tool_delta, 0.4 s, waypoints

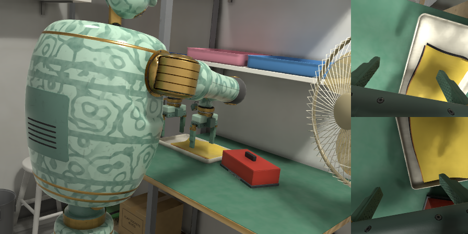R 146 436 1473, -1 100 1, 72 0 69, 110. L 21 436 1610, 1 100 0, 72 -1 69, 110. Base. Camera 519, 2 22 97, 100 -8 0

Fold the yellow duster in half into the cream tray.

R499500500500500500501 L500500500500500500501 B423515499
